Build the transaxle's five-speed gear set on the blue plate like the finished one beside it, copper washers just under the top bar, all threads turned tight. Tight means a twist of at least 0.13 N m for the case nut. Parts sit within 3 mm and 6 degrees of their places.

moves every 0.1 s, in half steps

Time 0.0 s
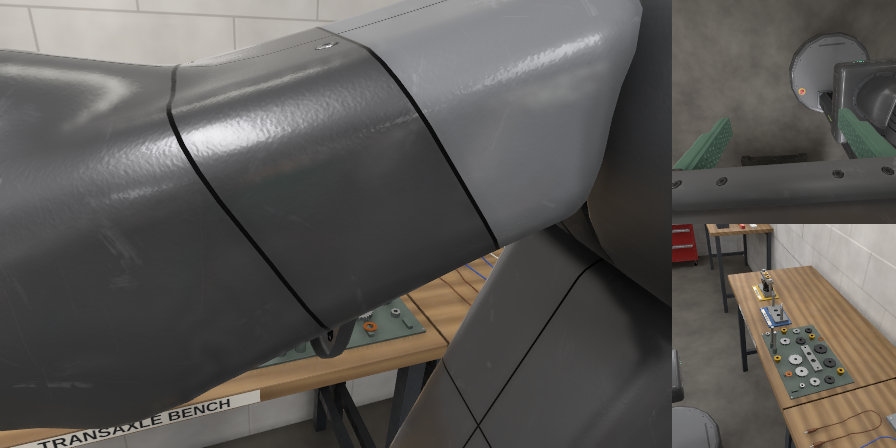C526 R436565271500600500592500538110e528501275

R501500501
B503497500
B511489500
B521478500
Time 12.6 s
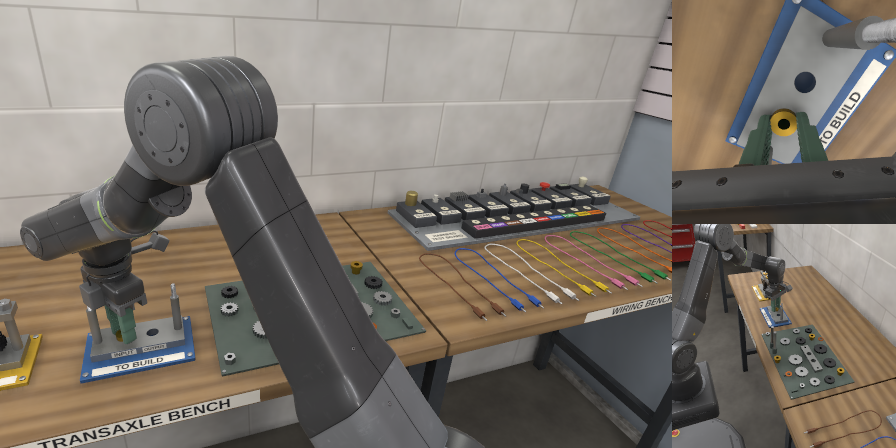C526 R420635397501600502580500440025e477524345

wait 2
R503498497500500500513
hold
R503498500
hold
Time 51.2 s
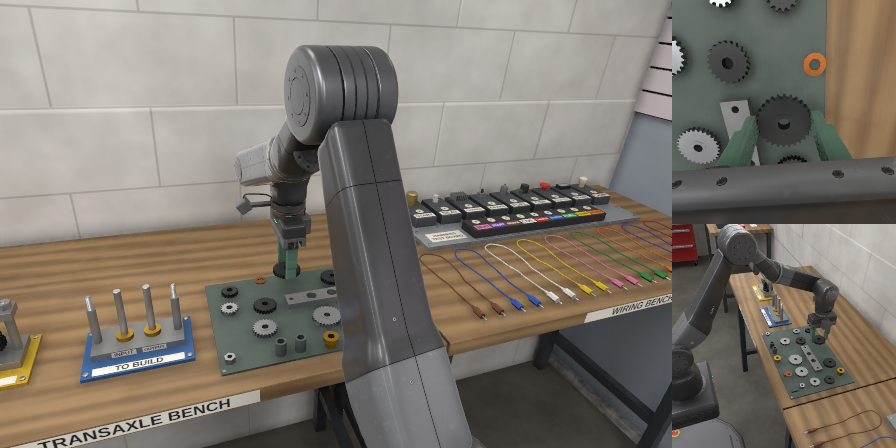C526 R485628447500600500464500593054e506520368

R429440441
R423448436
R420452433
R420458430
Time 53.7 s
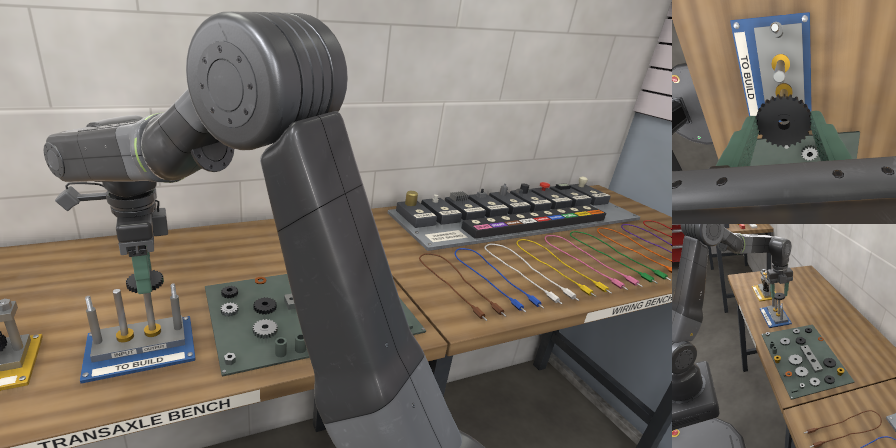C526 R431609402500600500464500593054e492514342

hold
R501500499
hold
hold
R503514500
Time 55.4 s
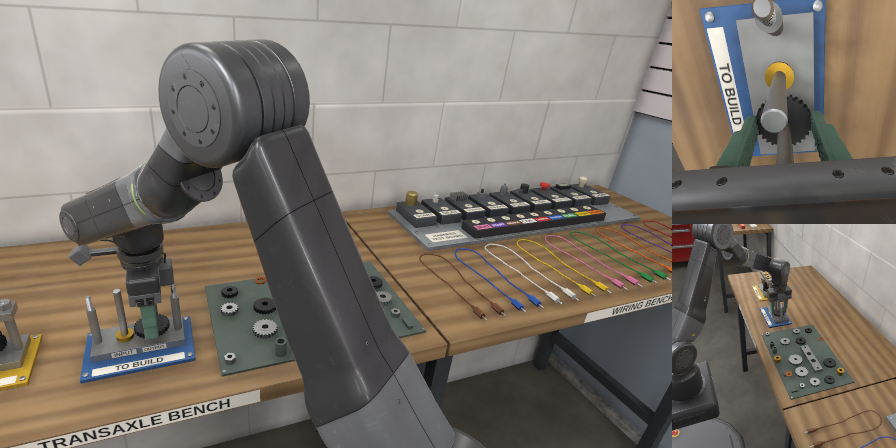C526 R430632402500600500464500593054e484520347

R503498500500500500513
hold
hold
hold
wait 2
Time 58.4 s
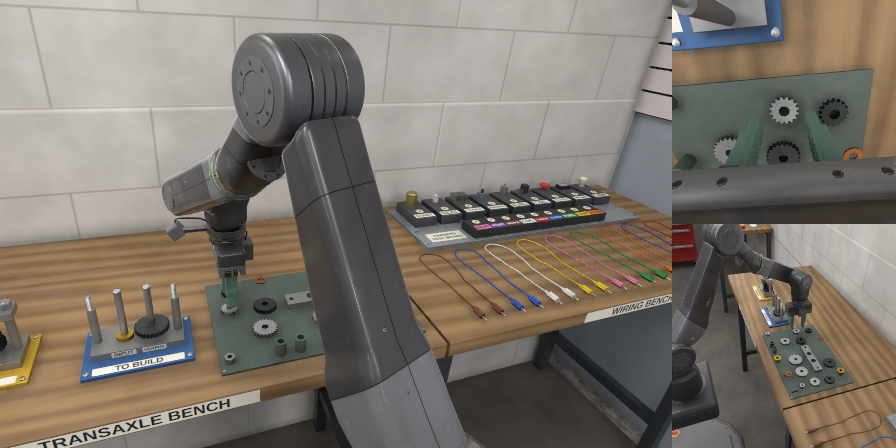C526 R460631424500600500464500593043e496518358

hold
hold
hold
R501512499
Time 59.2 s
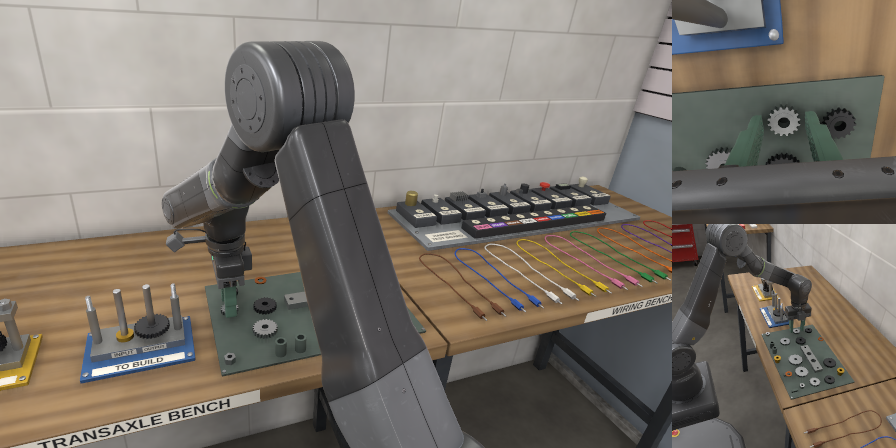C526 R459637424500600500464500593043e494520360

hold
R501498499
R501498499500500500460
R501498499500500500460
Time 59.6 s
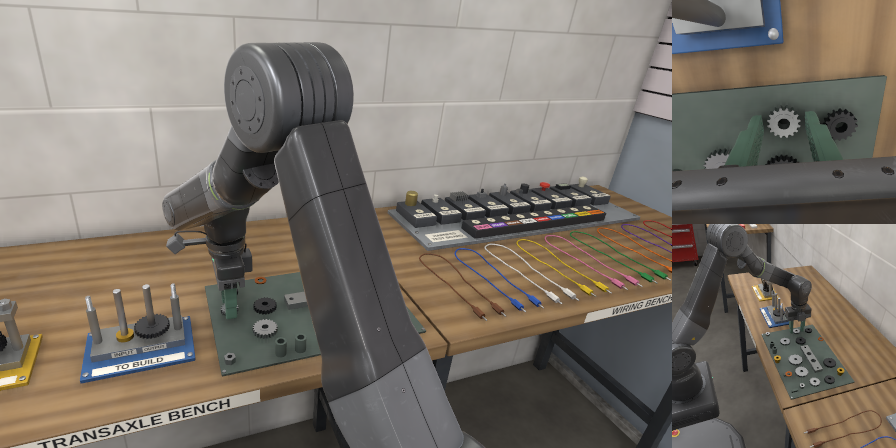C526 R459638424500600500464500593043e494521360

R501498499500500500460
hold
R501498499500500500470
hold
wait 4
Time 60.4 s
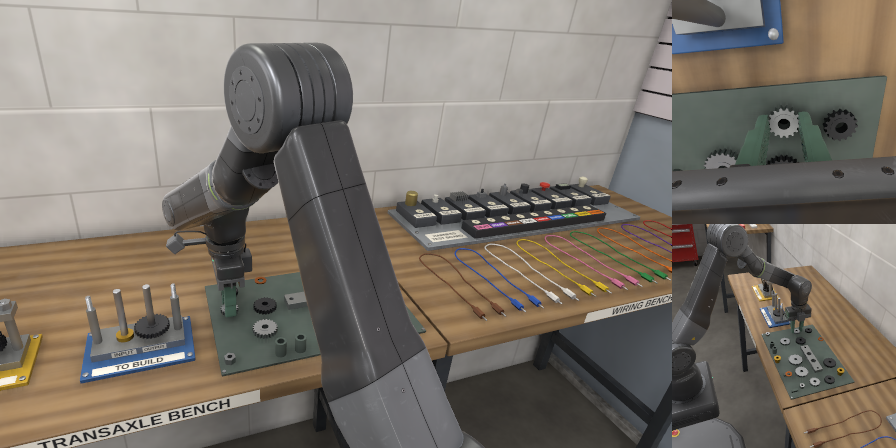C526 R459638424500600500464500593030e494521360

R501478499
R500454497
R490428491
R478412483
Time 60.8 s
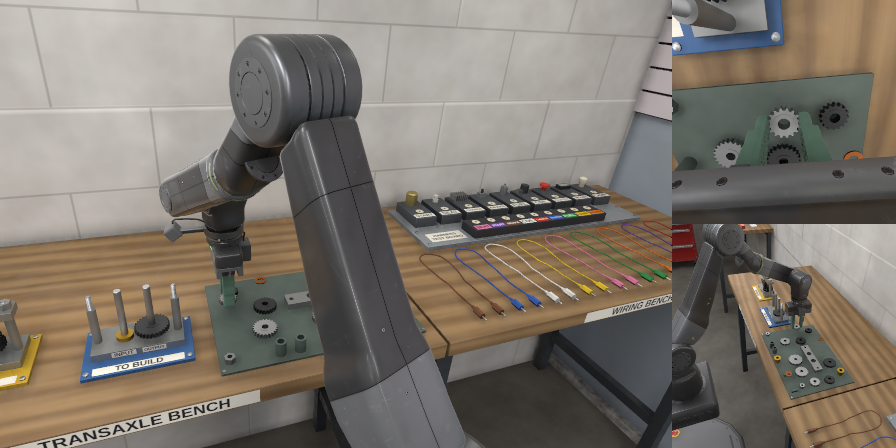C526 R458629423500600500464500593030e496518357

R463410472
R450418466
R440428459
R434438454
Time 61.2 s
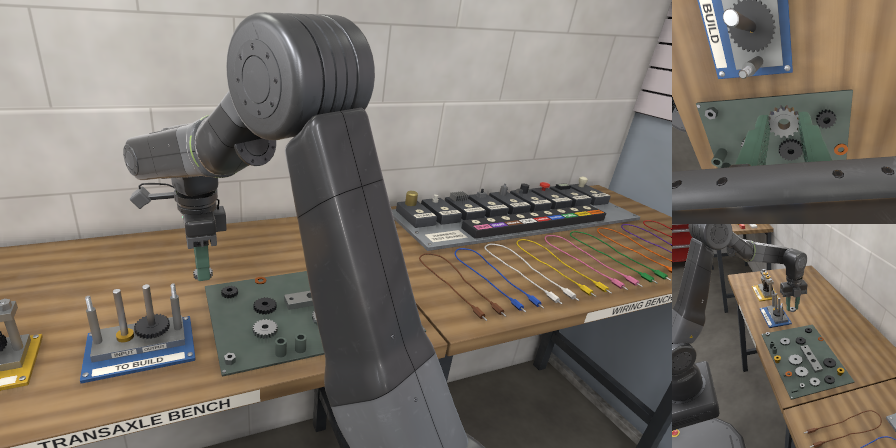C526 R448611416500600500464500593030e497514348

R427448450
R424458447
R422470446
R422482446
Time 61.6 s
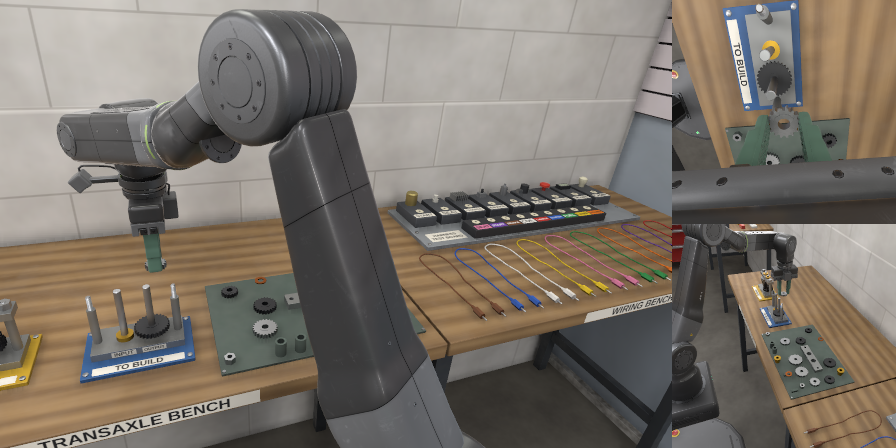C526 R432602405500600500464500593030e493514342

R434500454
R453514465
R475524480
R491528492
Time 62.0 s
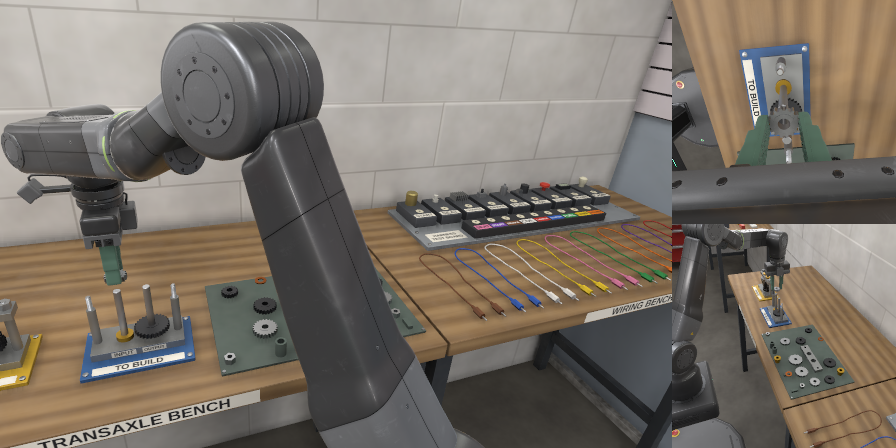C526 R420605398500600500464500593030e487516341

R500518497
hold
hold
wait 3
R506498500
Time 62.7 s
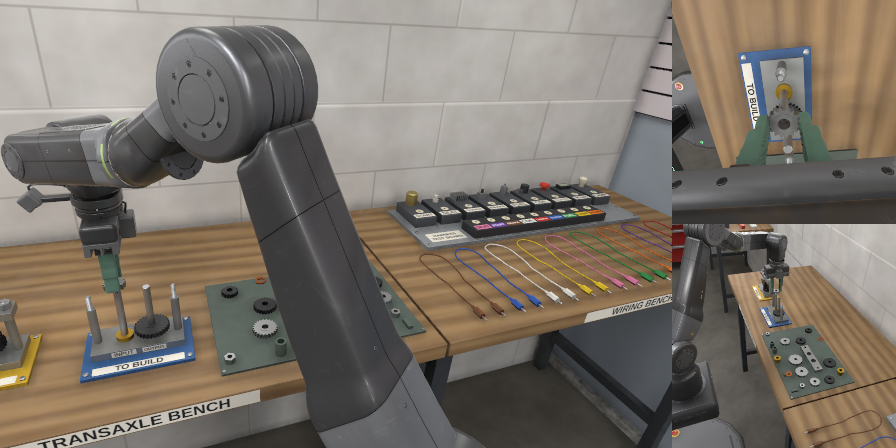C526 R420608397500600500464500593030e486517341

hold
hold
hold
R503506497
R504512498
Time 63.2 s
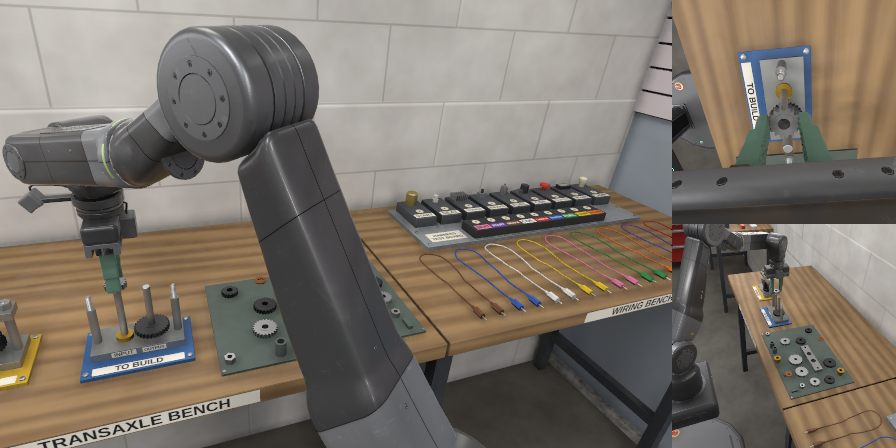C526 R420608397500600500464500593030e486517341

R503510500
hold
hold
hold
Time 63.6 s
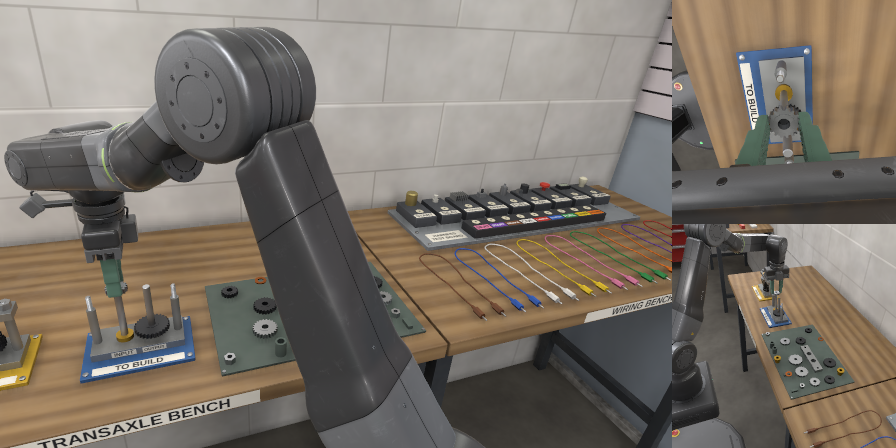C526 R420610398500600500464500593030e485517341

R503514497
R503532497
R501546499
R503548500
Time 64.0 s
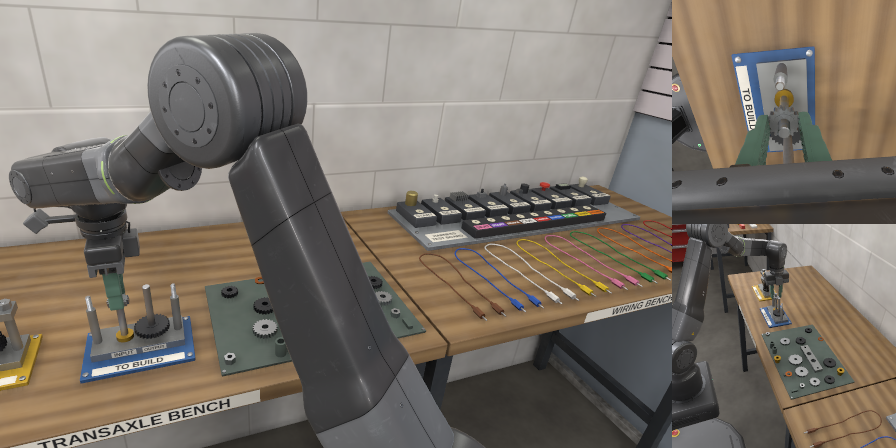C526 R420617397500600500464500593030e483518342

R503550500
R503548500
R504544498
R504538498
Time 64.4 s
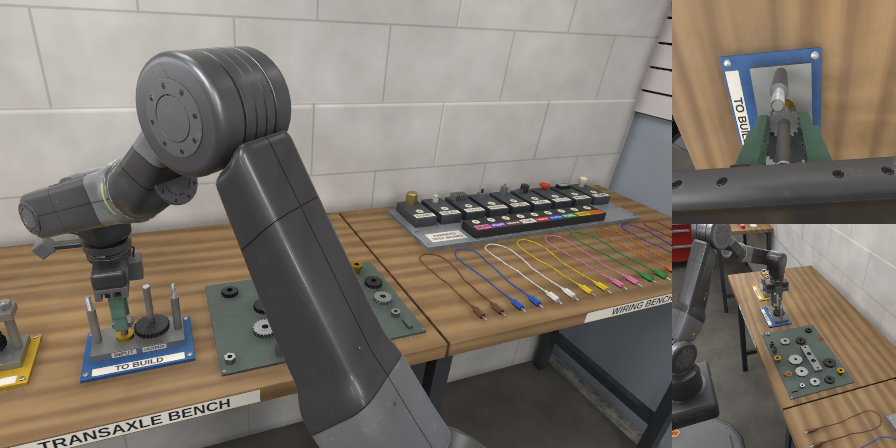C526 R420628397500600500464500593030e480521344

R501526499
R501516499
R503508497
hold
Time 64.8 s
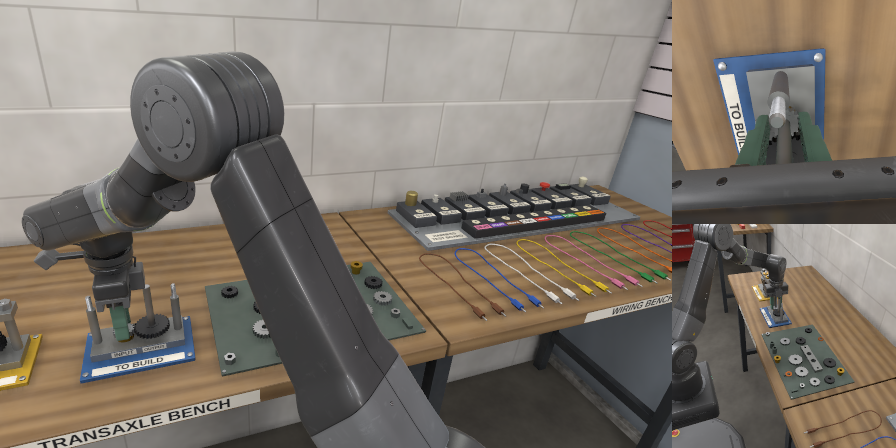C526 R420632397500600500464500593030e478523345

R503498500
hold
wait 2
R503498497500500500514
hold
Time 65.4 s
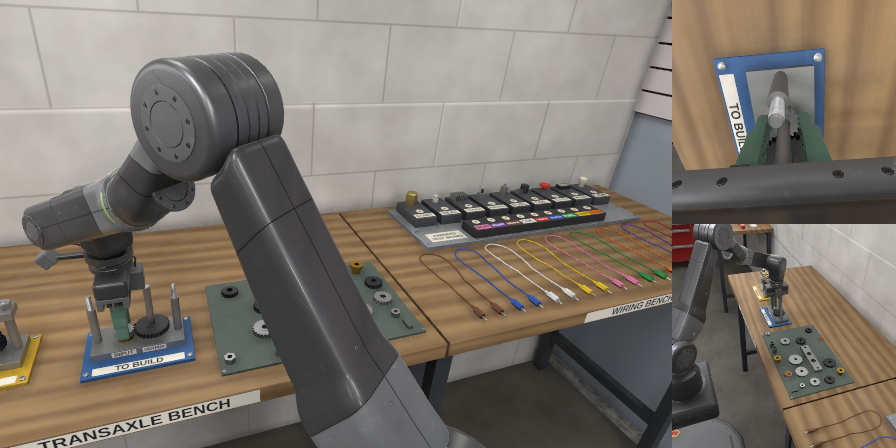C526 R420632397500600500464500593030e478523345

hold
R503498500
hold
hold
hold
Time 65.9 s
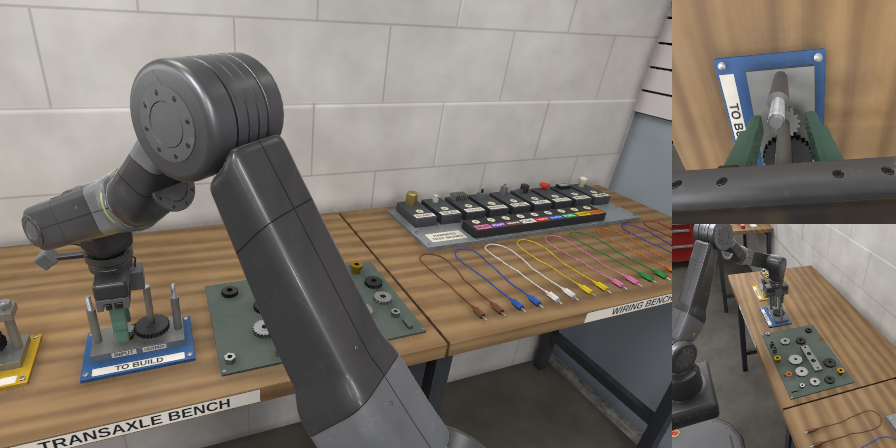C526 R420632397500600500464500593044e478523345

R503474500
R503446500
R504420498
R506408500
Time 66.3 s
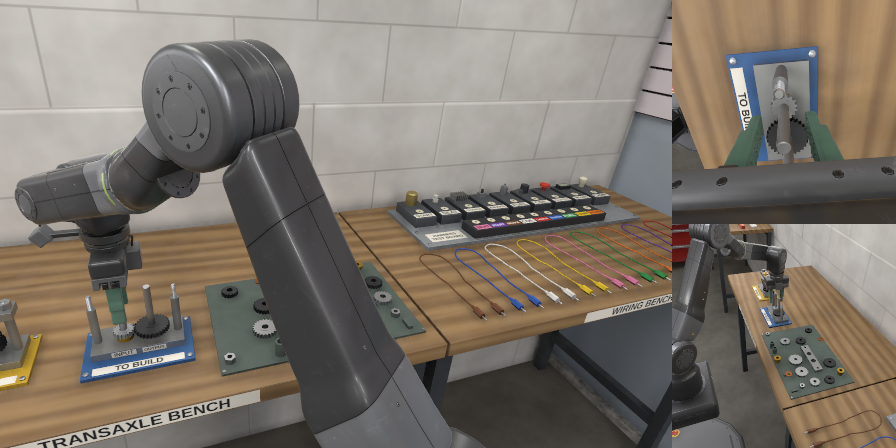C526 R420619397500600500464500593044e482520343

R515416508
R531434520
R554454533
R573470545
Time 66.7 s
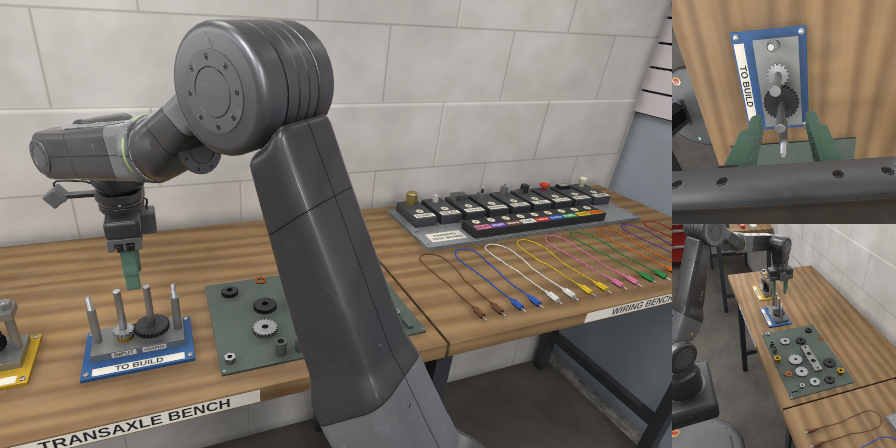C526 R428607403500600500464500593044e489515342

R585484553
R590496558500500500518
R592502559
R592510559
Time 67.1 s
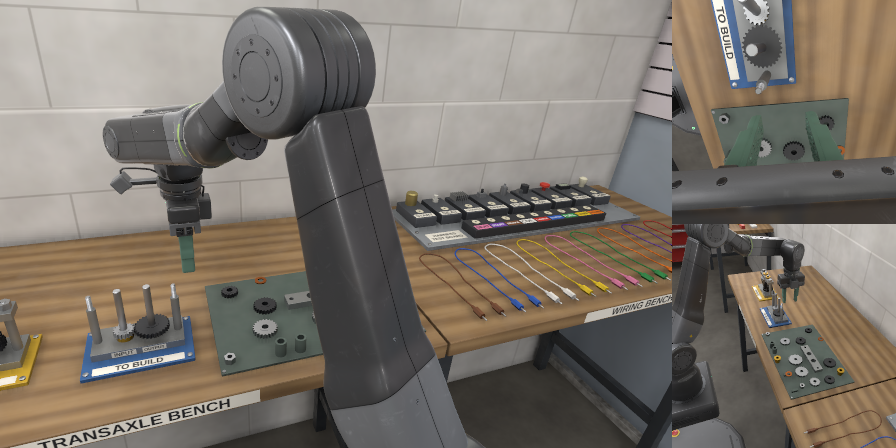C526 R447606416500600499464500593044e497513346

R590514558
R592518557
R590520555
R589522557
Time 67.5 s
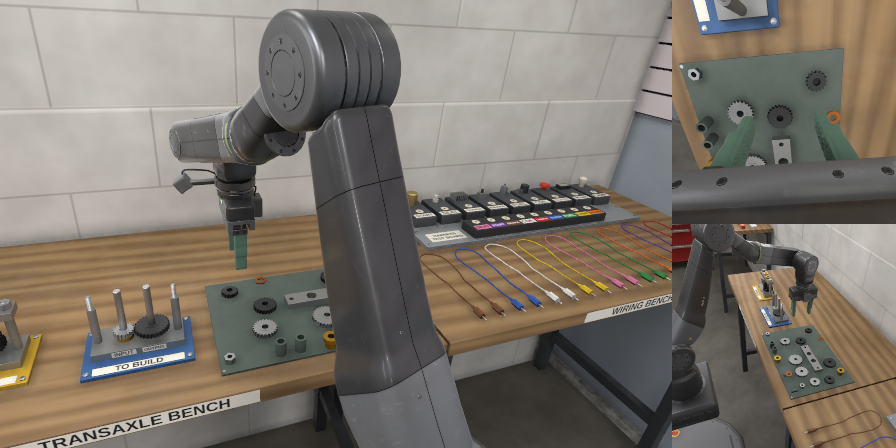C526 R466611428499600499464500593062e503513352

R589526557
R589528557
R588528555
R586530554
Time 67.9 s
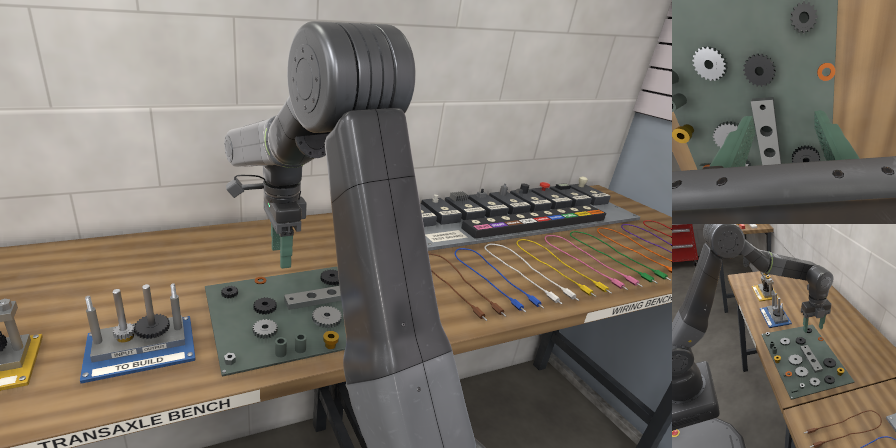C526 R485617441500600499464501593062e508515361

R586534554
R586536554
R583540554
R577542549
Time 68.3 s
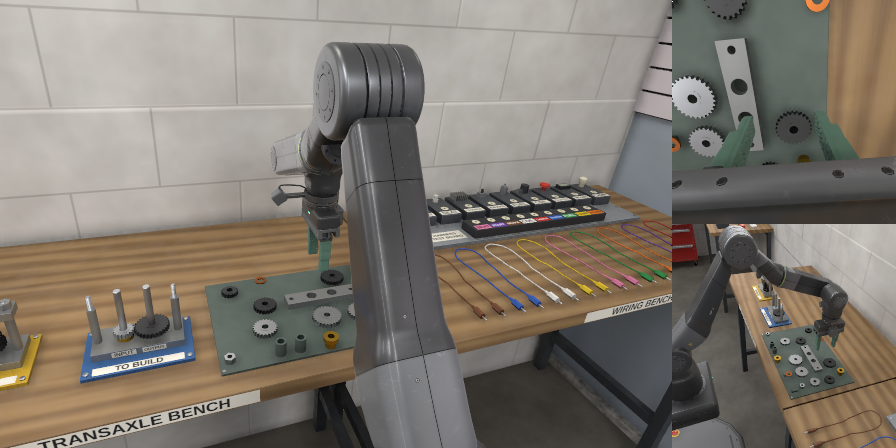C526 R503626453500600499464501593062e514521372

R558538537
R538530524
R517516511
hold
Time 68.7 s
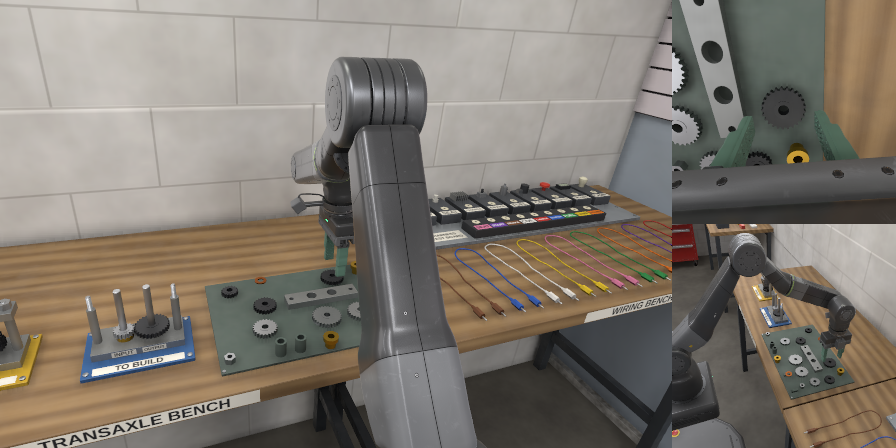C526 R510631458500600499464500593062e516525378

hold
hold
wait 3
R497500497
hold
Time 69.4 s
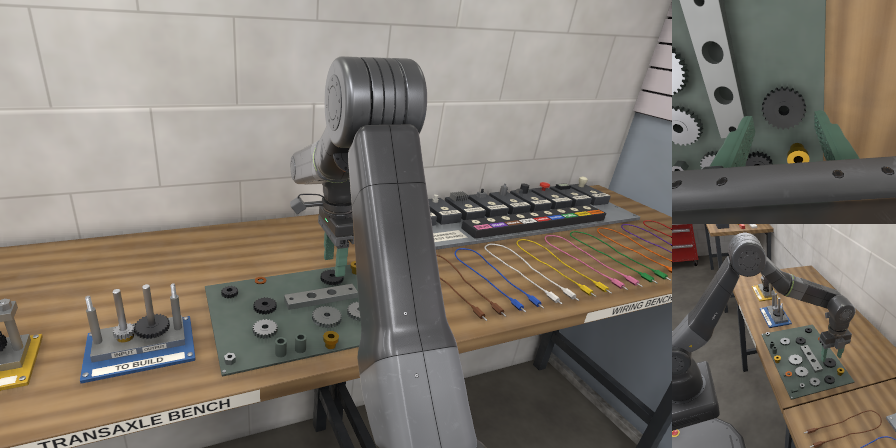C526 R510631457500600500464500593062e516525378

hold
hold
R498514496
R497530497
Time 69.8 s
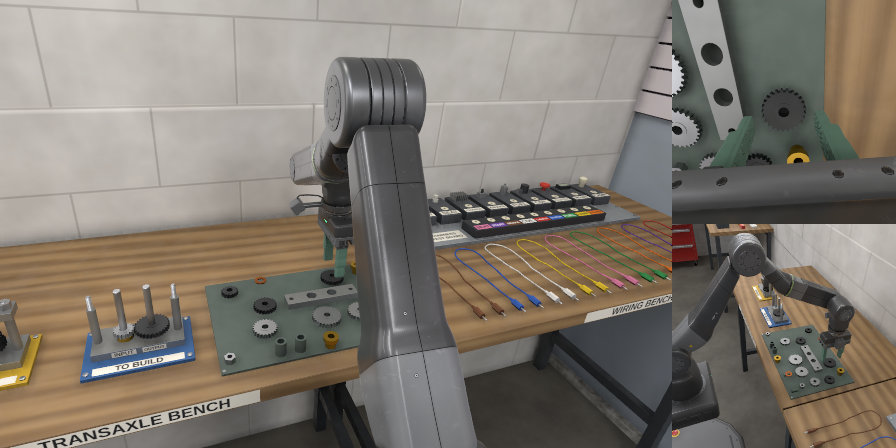C526 R510632457500600500464500593062e516525379

R497534497
R500526497
R501514496
hold
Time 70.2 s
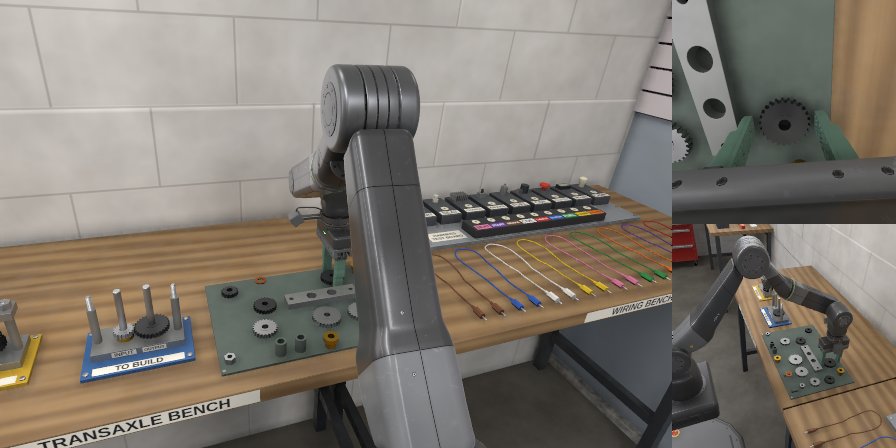C526 R509638457500600500464500593062e515527381

hold
R499498499501500499460
R499498499501500499460
R500498497500500500460
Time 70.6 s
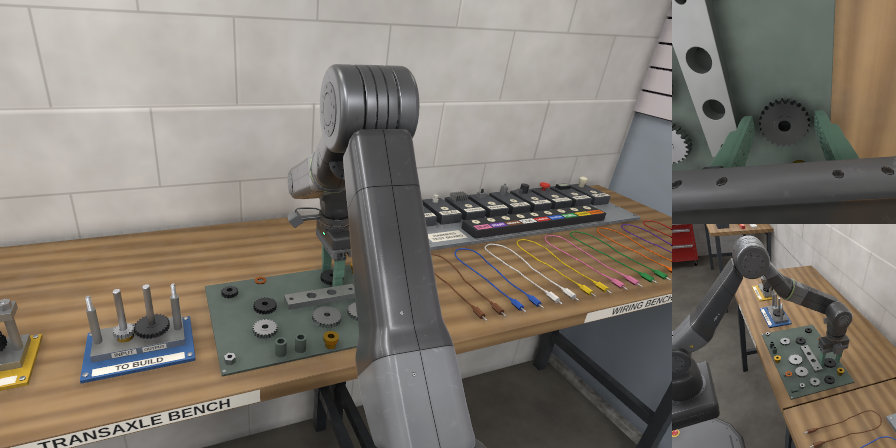C526 R509638457500600500464500593062e515527381

R501498499
R501498499501500501460
R500498500501500501490
R500498497500500500490
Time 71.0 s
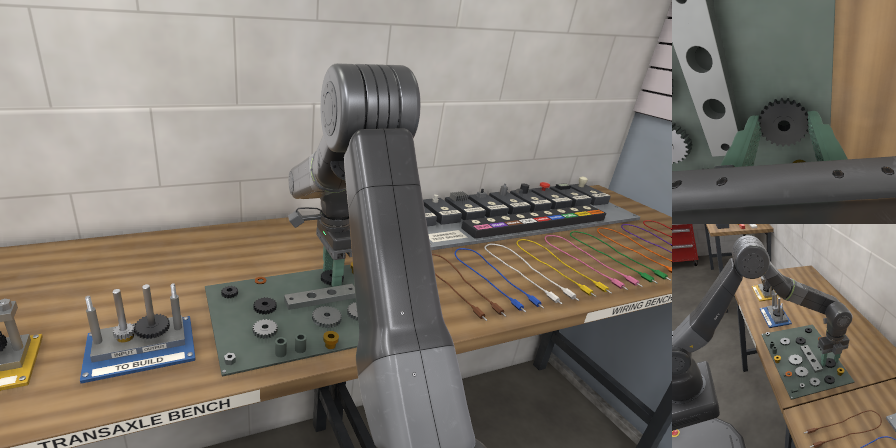C526 R509638457500600500464500593048e515527381

R500498497500500500490
hold
hold
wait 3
R499482499
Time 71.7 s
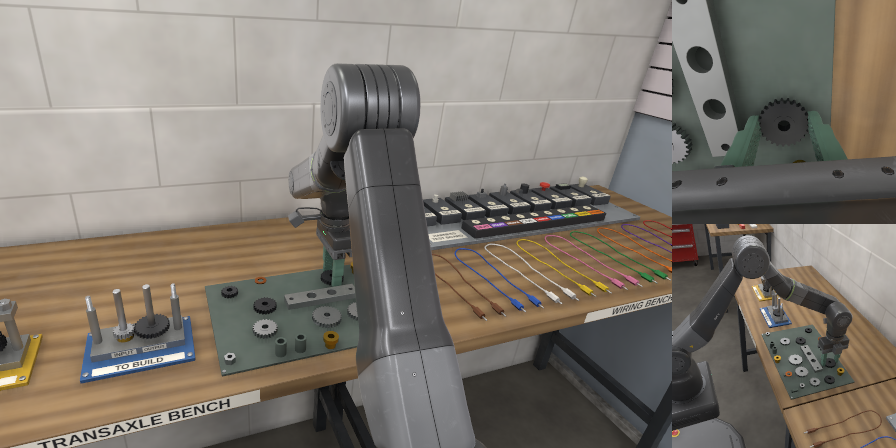C526 R509638457500600500464500593048e515527381

R493464493
R475452480
R453450465
R434452454
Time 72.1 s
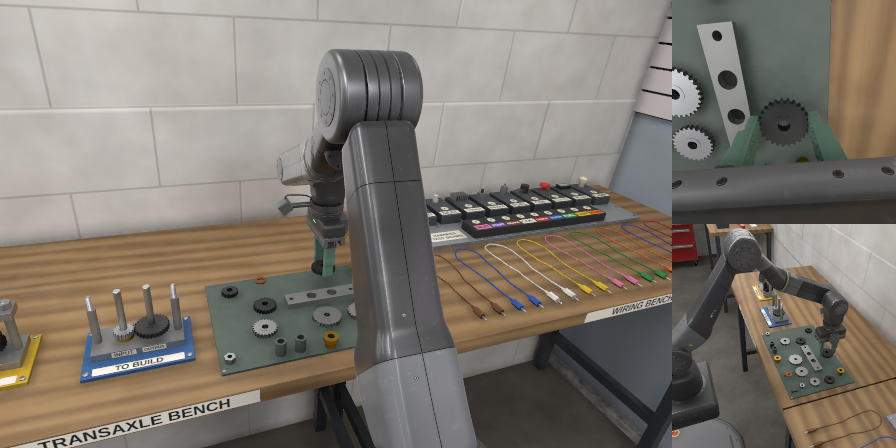C526 R502629452500600501464499593048e514522375

R422454446
R417458440
R416460437
R416462437
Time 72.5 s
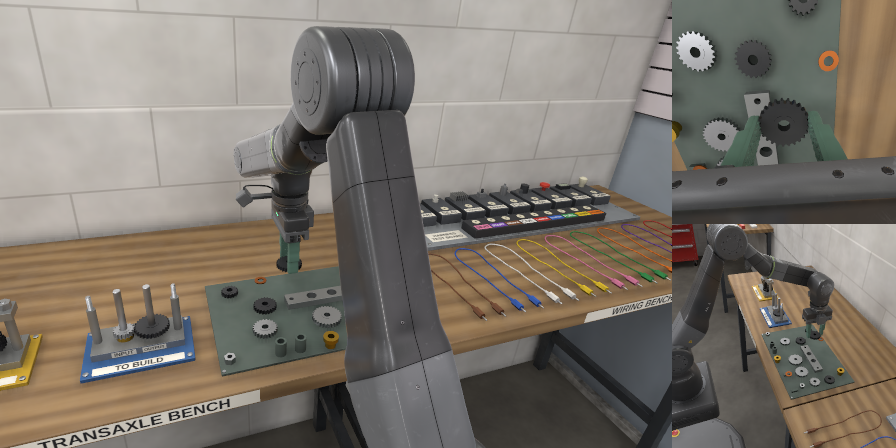C526 R484620440500600501464499593048e509517363

R415464439
R415466439
R415468439
R415468439
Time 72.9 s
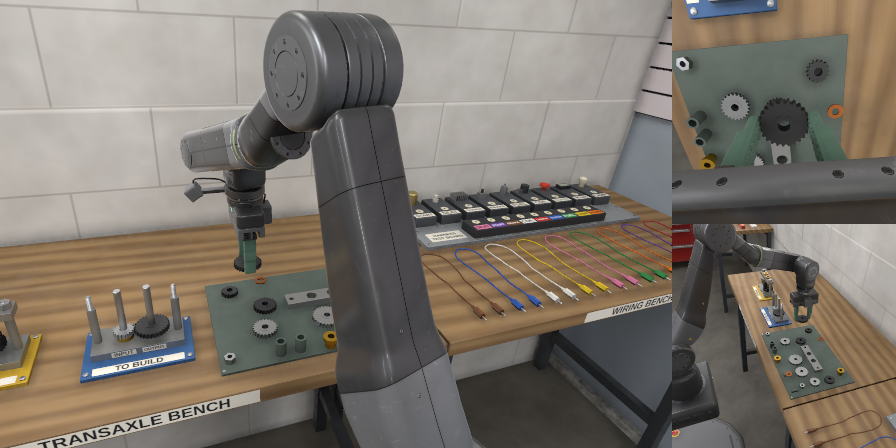C526 R466613427500600501464499593048e504513353

R415470439
R415472439
R415474436
R414476437
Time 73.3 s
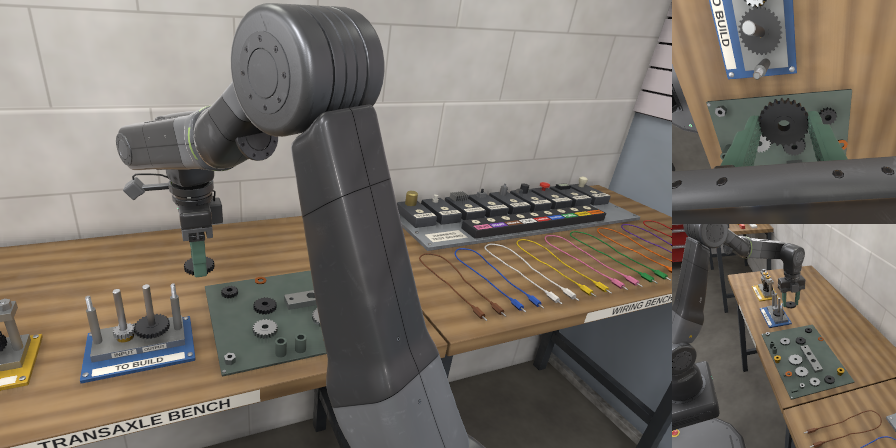C526 R447608413500600501464499593048e499512346

R415480439
R424488444
R437494451
R462506471
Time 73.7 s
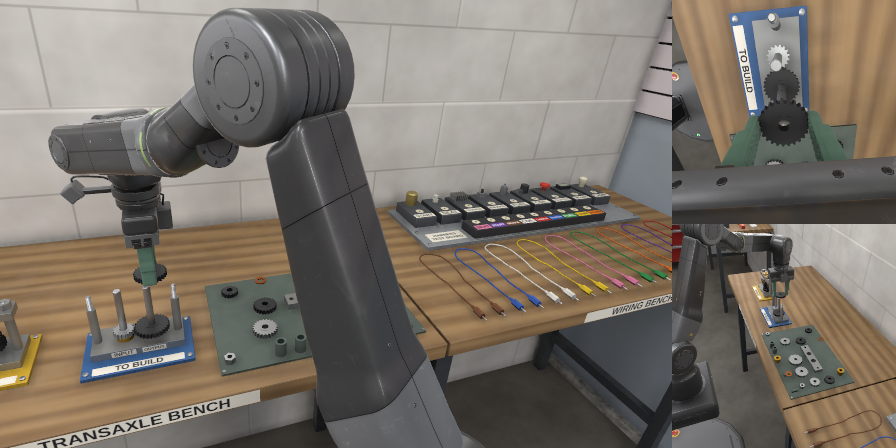C526 R431606402500600501464499593048e493513341

R485514487
R498512496
hold
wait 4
R506496500
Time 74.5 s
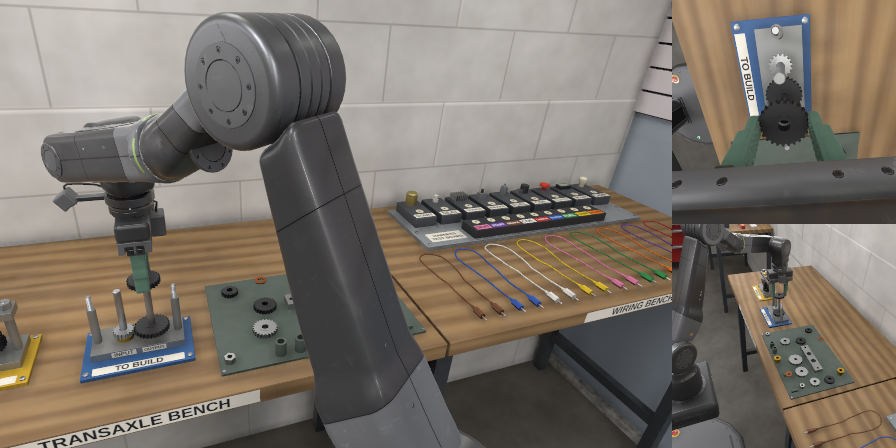C526 R430608401500600500464500593048e491514341

hold
hold
R503498500
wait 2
R503506497
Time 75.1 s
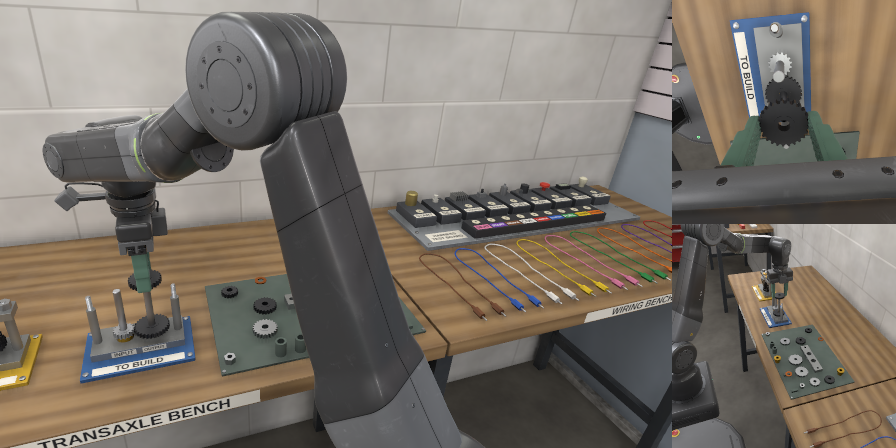C526 R430608402500600500464500593048e492514341

R503514497
hold
R503500500
hold
hold
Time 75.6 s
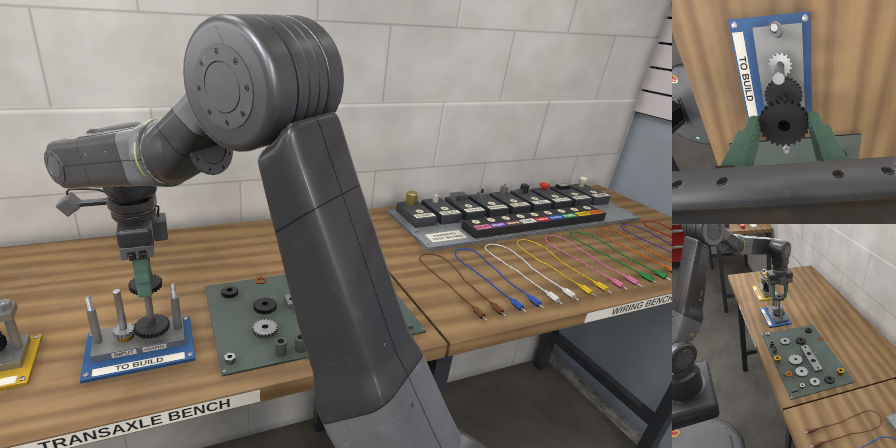C526 R430610402500600500464500593048e491514342

R504518498
R503538500
R501550499
R501554499
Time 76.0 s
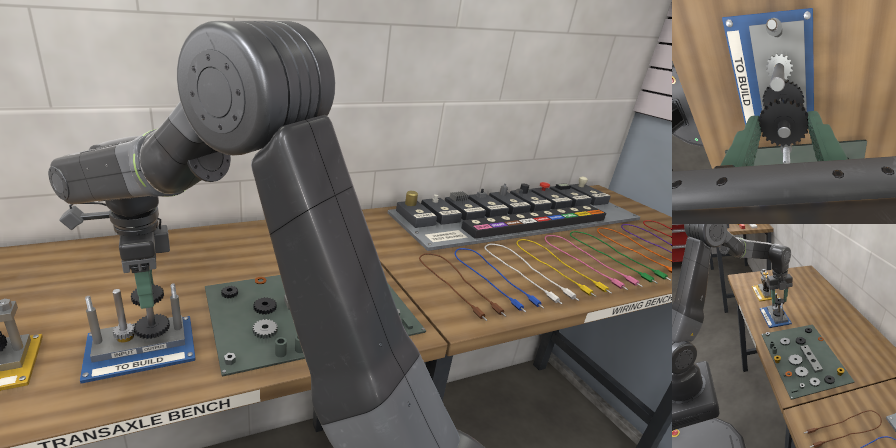C526 R430617402500600500464500593048e489516343

R503554497
R504550498
R503534500
R503520500
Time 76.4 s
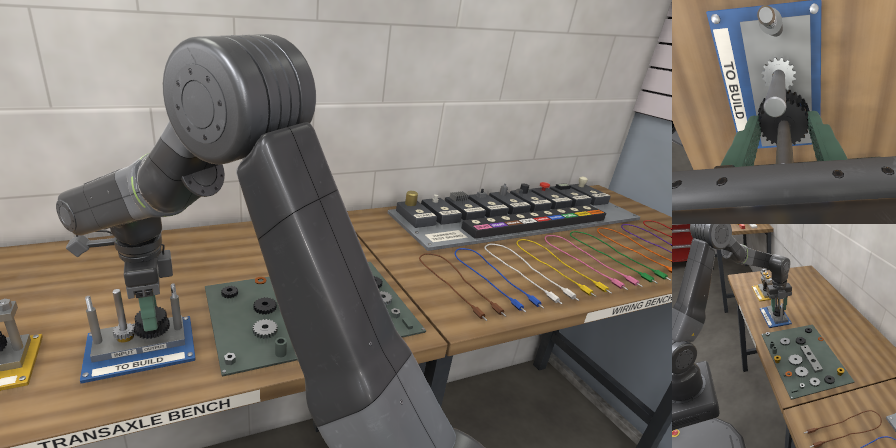C526 R430628402500600500464500593048e485519346

hold
R501500499
hold
hold
R503498500500500500513
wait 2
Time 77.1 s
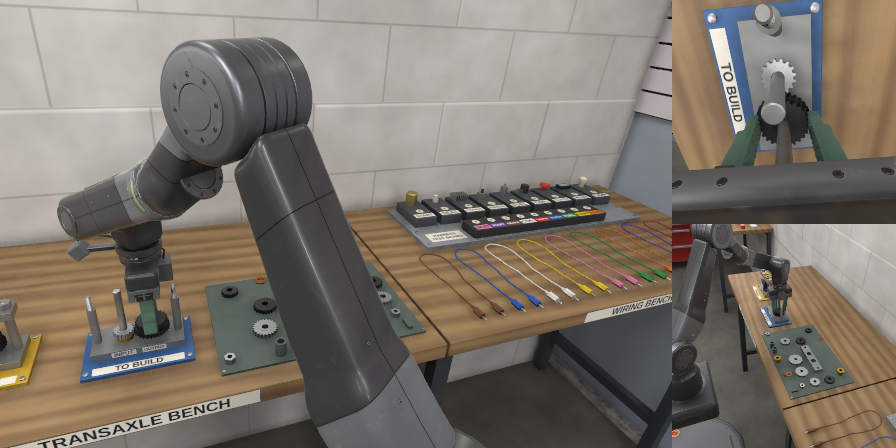C526 R430630402500600500464500593048e484519346

hold
hold
hold
hold
hold
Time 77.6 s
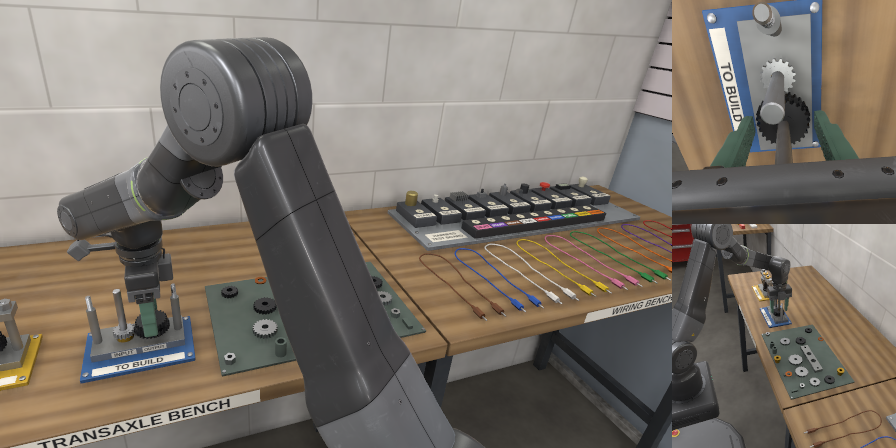C526 R430630402500600500464500593061e484519346

R503474497
R503450497
R504432498
R507430501
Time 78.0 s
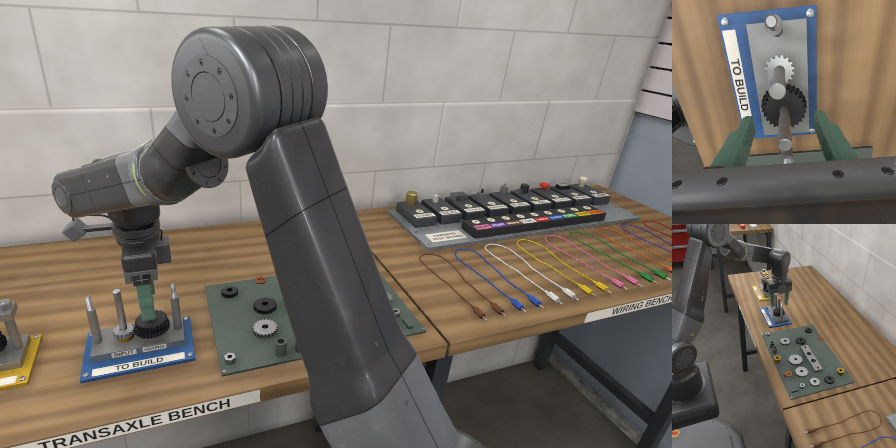C526 R431619402500600500464500593061e488517344

R523446507
R545468514
R573486523
R593494531
